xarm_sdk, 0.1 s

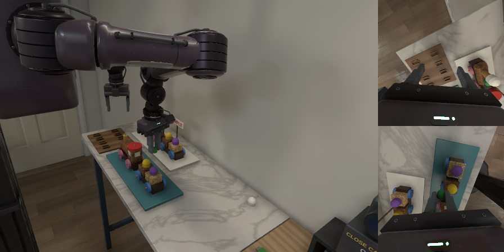R 367 -48 133, 0 0 -100, -96 -27 0, 20. L 390 372 134, -1 0 -100, 87 -49 -1, 80. Base. Camera 10 -756 604, 53 73 -43, 82 -57 4
right.set_servo_cartesian([367.4, -47.6, 133.0, -179.9, -0.2, -74.6])
right.set_gripper_position(155)
left.set_servo_cartesian([389.6, 371.8, 133.8, -179.7, 0.4, 60.9])
left.set_gripper_position(622)
base.move(0.0, 0.0, 0.0)

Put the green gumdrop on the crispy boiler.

right.set_servo_cartesian([355.0, 5.2, 139.0, -179.8, -0.1, -74.5])
right.set_gripper_position(145)
left.set_servo_cartesian([389.7, 371.5, 134.3, -179.7, 0.4, 60.9])
base.move(0.0, -0.2, 0.0)
